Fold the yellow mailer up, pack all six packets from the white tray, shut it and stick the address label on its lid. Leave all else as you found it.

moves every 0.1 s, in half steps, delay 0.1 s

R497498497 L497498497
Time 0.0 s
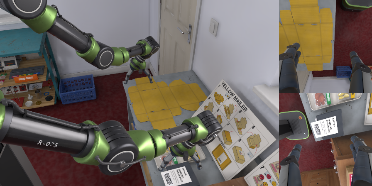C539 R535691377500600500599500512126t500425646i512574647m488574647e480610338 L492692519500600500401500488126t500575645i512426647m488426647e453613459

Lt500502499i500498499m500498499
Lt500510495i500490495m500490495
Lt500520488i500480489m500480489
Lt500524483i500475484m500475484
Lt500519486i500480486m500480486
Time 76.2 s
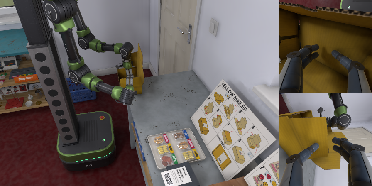C539 R479705540502490599499401490034t500474645i512526646m488526647e405682527 L474733578513590459475543586033t500525645i512475647m488475647e397680629

R501564510500498503500
R502570506483498502500
R502568509469498501500t500498500
R502560511457498500500
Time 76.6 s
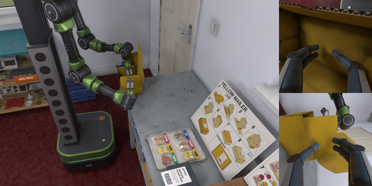C539 R479714541501493600500400493033t500476645i512526646m488526647e407682527 L474733578513590459475543587033t500525645i512475647m488475647e397680629

R500544516446494499500t500496500
R502528517439492500500
R502514520435488499500t500497501
R503508521434486497500
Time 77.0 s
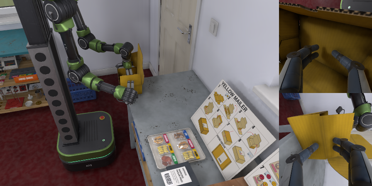C539 R479721543497522597499402522038t500472645i512529647m488526647e403682529 L474733578513590459475543587033t500525645i512475647m488475647e398680629

R503506521432484496500t500501500i500497500
R501506523432484496500i500495500
R500506521431484494500i500494500
R499506523430486493500
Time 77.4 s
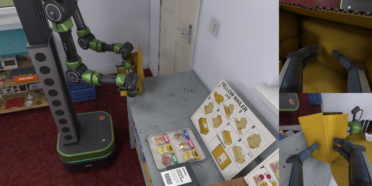C539 R479722545490554583493416554037t500473646i512527647m488526646e401682531 L474733578513590459475543587033t500525645i512475647m488475647e398680629

R497506521425490491500
R497508521425494491500
R499514520426498488500m500499500 Lt500531502
R499524520426500488500
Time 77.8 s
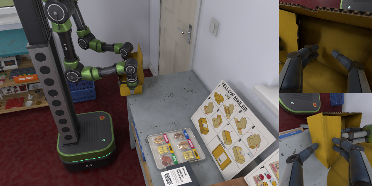C539 R478724548490582556487443581035t500473646i512525647m488526647e397682531 L474733578513590459475543586033t500525645i512475647m488475647e398680629

R499542517431500489500i500499500
R499554514440500489500
R501548510458500492500
hold
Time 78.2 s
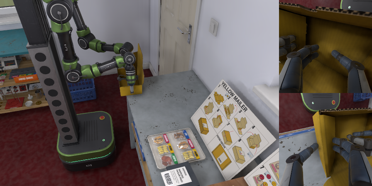C539 R478731549495596527484473595036t500473646i512525647m488526647e395682530 L474734578513590458475543586032t500524644i512475647m488475647e397680629

hold
hold
hold
Ri500499499
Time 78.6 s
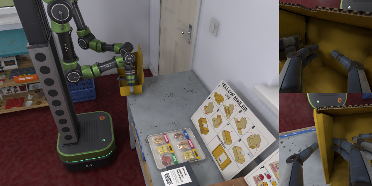C539 R478732550496597523484477596036t500473645i512525647m488526647e395682530 L474734578513590458475543586032t500524644i512475647m488475647e397680629

R502504499t500504500i500499500
R505504496t500505500
R506504492500498500500t500505500i500500501
R506502492504498502500t500509497i500491498m500491498
R505500490511498501500t500518492i500482494m500482494
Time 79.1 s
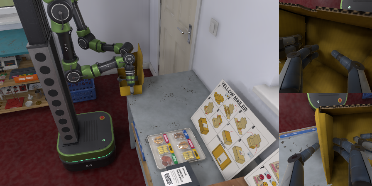C539 R478733549496597523483477596031t500478645i512526647m488526647e395682530 L474734578513590459475543586032t500524644i512475647m488475647e397680629

R506496489520500504500t500525487i500475490m500475491
R505494488525500504500t500522489i500480492m500481493
R505492488528500505500t500523490i500480493m500481494
R505492485527500503500t500521491m500481493
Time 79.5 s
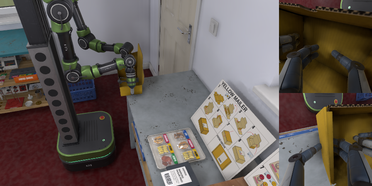C539 R479733547494594534484466593017t500484642i512519645m488519645e395682530 L474734578513590458475543586032t500524644i512475647m488475647e397680629

R505492488i500479492m500480492 Lt500531503
Rt500520491i500479492m500480492
Ri500480492
Rt500518492m500485494
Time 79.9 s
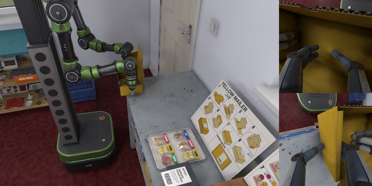C539 R479732546493591541484458590004t500490641i512512644m488512644e395682531 L474733578513590459475543586032t500524644i512475647m488475647e397680629

hold
Ri500483492m500484493
Rt500519491i500482492m500483493
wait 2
Ri500481491m500482492
hold
R502502499489500499500
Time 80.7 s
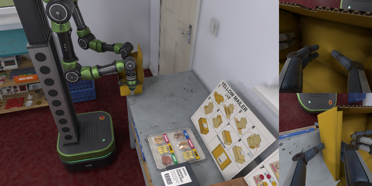C539 R479732546493591541484458590004t500490642i512511645m488511645e395682531 L474734578513590459475543586032t500524644i512475647m488475647e397680629

R502506499476500497500
R503508500465500494500
R503508500462500493500
R503508500472500495500
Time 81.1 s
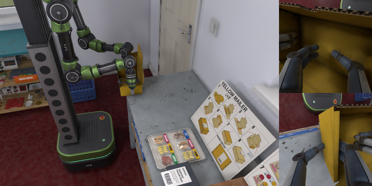C539 R479733546496596528483472595003t500491642i512512645m488511645e395682530 L474734578513590458475544586032t500524644i512475647m488475647e397680629

R503508497
hold
hold
hold
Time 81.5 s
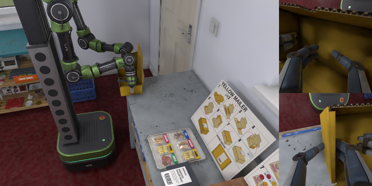C539 R479733546497598521483478596003t500491642i512511645m488511645e395682530 L474734578513590458475544586032t500524644i512475647m488475647e397680629

R503506500t500513494i500485493m500486494
R501500504t500505498i500495498m500495498
R501470504t500499500i500501500m500501500
R501434502498500501500t500498499i500502500m500502500
R503400500t500498499i500503500m500503500
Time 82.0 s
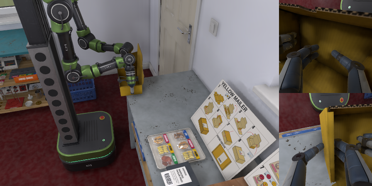C539 R479730546497598521483479596008t500488643i512513645m488513645e396682530 L474734578513590459475543586032t500524644i512475647m488475647e397680629

R502390496t500497500i500504500m500504500
R504418483t500489502i500510501m500511501
R505458469t500489502m500510501
R505496469t500490502i500508501
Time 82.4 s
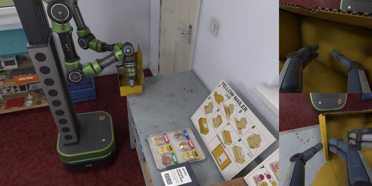C539 R479716544497598521483479596024t500480644i512521646m488521646e398682531 L474734578513590459475543586032t500524644i512475647m488475647e397680629

R506518479
R502530490t500497501
R503532497
R502530499
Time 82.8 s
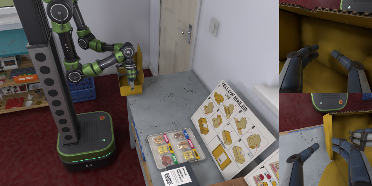C539 R480719542496598521483479596032t500475645i512524646m488524646e398682531 L474734578513590459475543586032t500524644i512475647m488475647e397680629

R501526502
R500522500m500501501
Ri500500501
hold
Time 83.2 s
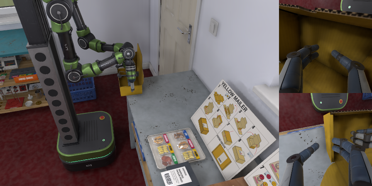C539 R480720542497598522483478596033t500475645i512525645m488525645e397682531 L474734578513590458475544586032t500524644i512475647m488475647e398680629

Ri500500502m500500502
hold
Rm500500502
R501514504t500504500i500501501m500502501
R499500523
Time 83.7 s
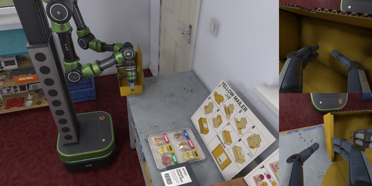C539 R480720542497597522483478596033t500475645i512526646m488525646e397682531 L474734578513590458475544586032t500524644i512475647m488475647e397680629

R496492538t500504500
R496516538t500504500
R498544525t500504500 L495526504
R499570511t500504500 L495504504
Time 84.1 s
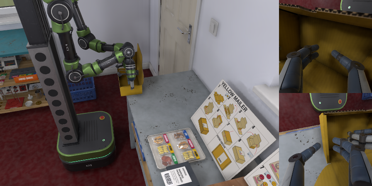C539 R479722546496598521483479596029t500480645i512527647m488527647e397682530 L474734578513590459475543586032t500524644i512475647m488475647e397680629

R501576504t500504500 L494474505496500498500t500530503
R501556502t500504500 L491426514485492483500
Rt500504500 L487382528472482468500
R497512503t500504500 L478358551460476461500t500503500
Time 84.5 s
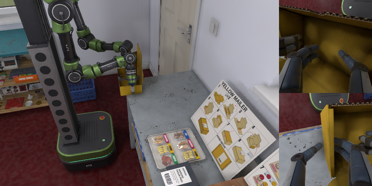C539 R480732547496598521483479596025t500485645i512527647m488527647e396683530 L474726579519587455474549583059t500551648i512475647m488475647e393681632

R496502498t500504500 L468360579453476459500t500481499
R508500479499498498500t500504500 L454388615450480464500t500475498
R527498455t500504500 L447414645450486467500t500480498
R544498432t500504500 L444436661454490472500t500489498
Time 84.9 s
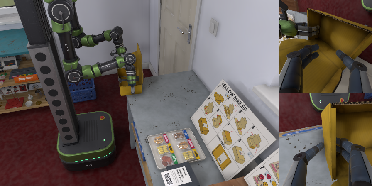C539 R481732544496598520483479596020t500490645i512527647m488527647e396682530 L469706594541568439478573565038t500530646i512475647m488475647e372682642

R554500416500498500500t500504500 L446450665458494476500
R560500399500496500500t500501500i500498500m500499500 L451462668467496481500
R568500384t500507496i500492498m500492498 L457474672477498486500
R576500372499496498500t500515492i500484496m500484496 L467482678485498489500
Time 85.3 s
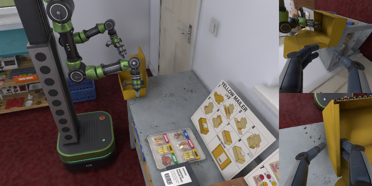C539 R490732531495598521481478596015t500493645i512525647m488526647e404682531 L462699619549549428485586549034t500526645i512475647m488475647e356679635

R582500366t500523486i500479493m500478493 L477488680491500492500
R584500365499496498500 L474490683492500494500
R581500368t500518489i500484494m500482494 L463490679493502495500
R575498373497496500500t500517490 L462492638496502495500
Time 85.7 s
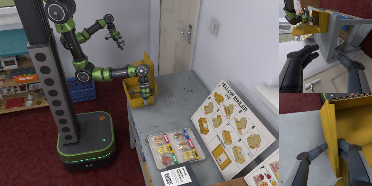C539 R503732510495598521479478595003t500499642i512519645m488521645e417681528 L458698647551543425488589544034t500526645i512475647m488475647e366681629

R568498381 L471494585
R562498395
R553498408499498498500 L492498512500500500500
R537498436
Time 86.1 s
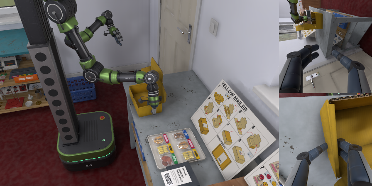C539 R514732493495598521478479595003t500499642i512519645m488520645e430677522 L454697657551542425490590543034t500526645i512475647m488475647e371682631

R521498463
hold
hold
hold
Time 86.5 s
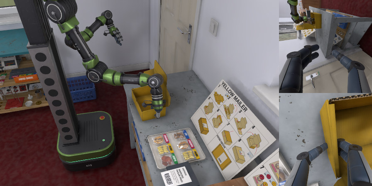C539 R517732489495598521477479595003t500499642i512519645m488520645e433675520 L454697657551542425490590543034t500526645i512475647m488475647e371682631

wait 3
R497498500 L497500500
R494498500 L494498500
hold
hold
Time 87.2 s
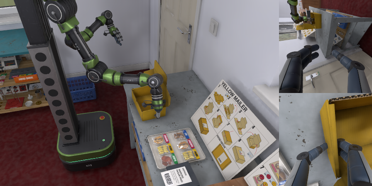C539 R517732489495598520477479595003t500499642i512519645m488520645e433676520 L454697657551542425490590543034t500526645i512475647m488475647e371682631

R497498500
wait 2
Rt500512493i500489496m500488496
Rt500504498i500497499m500496499
Rt500499500i500501500m500501500
Rt500498500i500502500m500502500
Rt500497500i500503500m500503500
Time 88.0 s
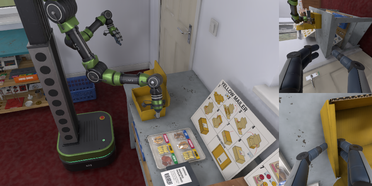C539 R516732488495598520477479595007t500497642i512521645m488522646e433676520 L454697657551542425490590543034t500526645i512475647m488475647e371682631

Rt500495500i500504500m500504500
Rt500478502i500511500m500511500
Rt500479503i500509501m500509501
Ri500505501m500504501
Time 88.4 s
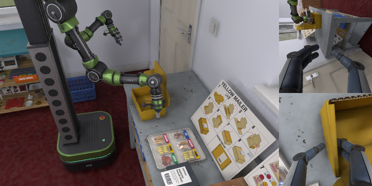C539 R516732488495598520477479595031t500481644i512529646m488530646e433676520 L454697657551542425490590543034t500526645i512475647m488475647e371682631

Rt500492501i500498500m500498500
R497490500i500495500m500495500
R497456500i500496500m500495500
R497418500
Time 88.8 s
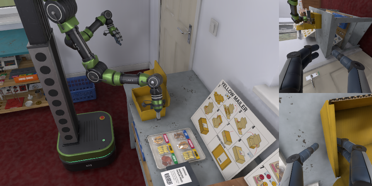C539 R516730488495598520477479595037t500473645i512527646m488528646e433676520 L454697657551542425490590543034t500526645i512475647m488475647e371682631

R498388501
R495378497
R477386483
R461404471
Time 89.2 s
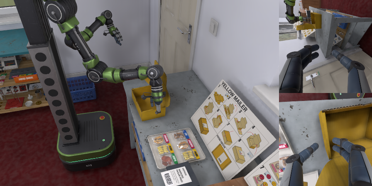C539 R516713488495598520477479595036t500473645i512526646m488526647e434675520 L454697657551542425490590543034t500526645i512475647m488475647e371682631

R462436472
hold
hold
L498500501
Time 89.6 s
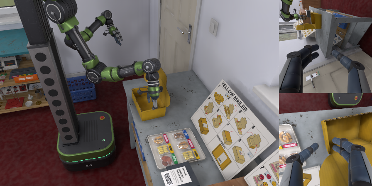C539 R511706484495598520477479595036t500473645i512526646m488526647e433675518 L454697657551542425490590543034t500526645i512475647m488475647e371682631

hold
hold
R497498500
R497492500e500494500 L497492500e501494502
R497480500e500482500 L497480500e501482502
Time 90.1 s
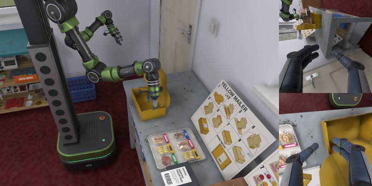C539 R511705484495598520477479595036t500473645i512526646m488526647e433675518 L454697657551542425490590543034t500526645i512475647m488475647e371682631

R498466501e500466500 L497466500e501466502
R498450501e500452500 L498452501e501454502
R498436501e503444500 L498438501e503446503
R497430500e504440499 L498432501e504442505
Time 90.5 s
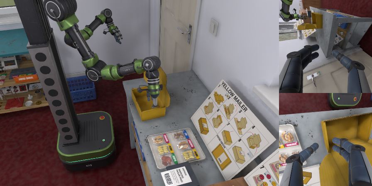C539 R511700484495598520477479595036t500473645i512526646m488526647e433669518 L454691657551542425490590543034t500526645i512475647m488475647e371676631

R497428500e504440499 L497430500e503442503
R497436500e502442499 L497436500e501442502
R498440501e500442500 L497440500e501442502
R498442501e500442500 L498442501e501442502
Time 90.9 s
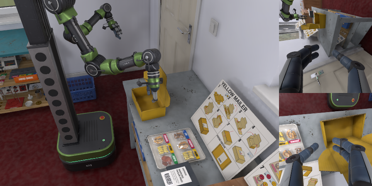C539 R511690484495598520477479595036t500473645i512526646m488526647e434660518 L454681657551542425489590543034t500526645i512475647m488475647e372667631

R498440501e500442500 L498440501e501442502
R497442500e500442500 L498442501e501442502
R497440500e500442500 L497442500e501442502
R497442500e500442500 L497442500e500442500
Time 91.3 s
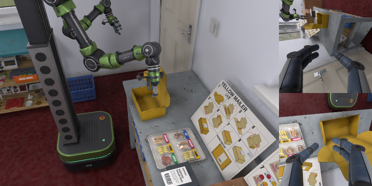C539 R511681484495598520477479595036t500473645i512526646m488526647e434651518 L454672657551542425489590543034t500526645i512475647m488475647e372658631

R497442500e500442500 L497442500e500442500
R498440501e500442500 L497442500e501442502
R498440501e500442500 L498442501e501442502
R498440501e500442500 L498442501e501442502
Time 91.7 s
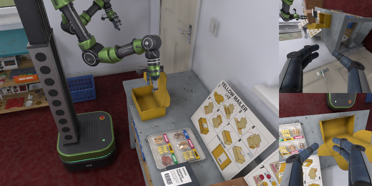C539 R511672484495598520477479595036t500473645i512526646m488526647e434642518 L454663657551542425489590543034t500526645i512475647m488475647e372649631

R498442501e500442500 L498442501e501442502
R497446500e500442500 L497446500e500442500
R497454500e496444501 L497454500e497442497
R497466500e497458503 L497468500e497456497
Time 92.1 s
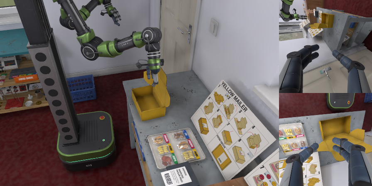C539 R511663484495598520477479595036t500473645i512526646m488526647e434633518 L454655657551542425490590543034t500526645i512475647m488475647e371640631

hold
hold
hold
hold
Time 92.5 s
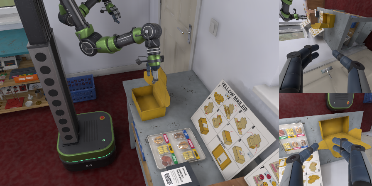C539 R511661484495598520477479595036t500473645i512526646m488526647e433630518 L454652657551542425489590543034t500526645i512475647m488475647e371637631

B500499501
B499495503
R497498500 B498488506
B497481509
B496474513
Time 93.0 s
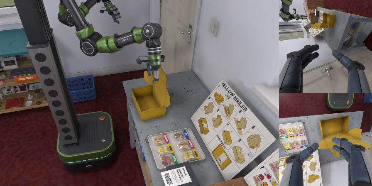C539 R512660484495598520476480595036t500473645i512526646m488526647e434630515 L453652656552541425489590542034t500526645i512475647m488475647e371637627

B495467517
B494460521
B494454523
B493449526
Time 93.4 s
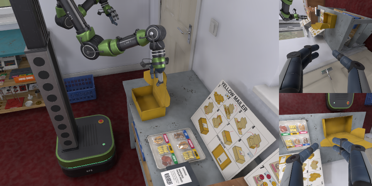C539 R518660476494598520472479594036t500473645i512526646m488526647e439630503 L450652645555542428487590542034t500526645i512475647m488475647e369637611

B493445529
B492441531
B492437532
B492434534
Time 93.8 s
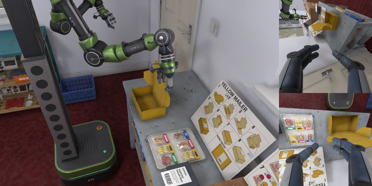C539 R528660466492598519464479591036t500473645i512526646m488526647e447630485 L446652628561542433483590541034t500526645i512475647m488475647e368637587

B492431535
B491430536
B491430536
B491431536
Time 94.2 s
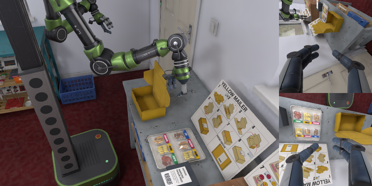C539 R541660453490598518455479587036t500473645i512526646m488526647e459630465 L443652607568542439479590539034t500526645i512475647m488475647e370637558

B491431535
B491433535
B492435533
B492439532
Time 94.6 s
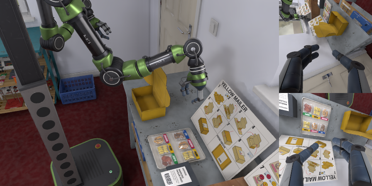C539 R555660443488598517446479582036t500473645i512526646m488526647e472630447 L442652586573542447476590537034t500526645i512475647m488475647e374637530

B493443529
B493448527
B494453524
B494459522
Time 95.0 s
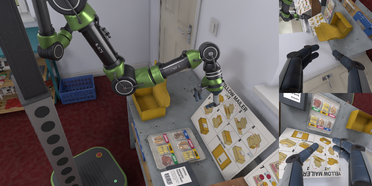C539 R568661435487598516440479577036t500473645i512526646m488526647e484630433 L444651569578542453473590535034t500526645i512475647m488475647e380637509

B495465518
B496471515
B497478511
B498485508
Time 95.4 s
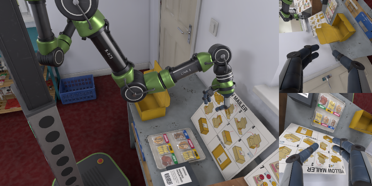C539 R576661432486598516436479574036t500473645i512526646m488526647e491630426 L445651559580542457471590533034t500526645i512475647m488475647e384637497

hold
hold
hold
hold
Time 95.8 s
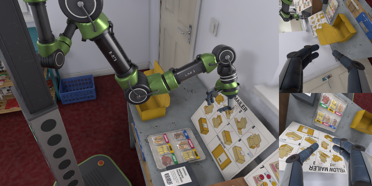C539 R577661431486598516435479573036t500473645i512526646m488526647e492630425 L445652557580542457471590533034t500526645i512475647m488475647e385637495

hold
hold
R481538485514526501500t500498500i500502500m500502500
R462574478527550503500t500489500i500511500m500510500
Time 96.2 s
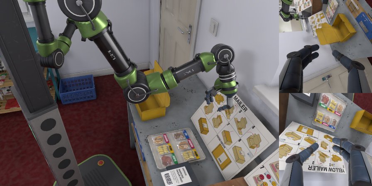C539 R577660432486598516435479573036t500473645i512526646m488526647e492630425 L445652557580542457471590533034t500526645i512475647m488475647e384637495

R433604479534574505500t500484500i500516500m500516500
R417612490534584508500
R405612501529590509500t500492500
R400610511525592513500
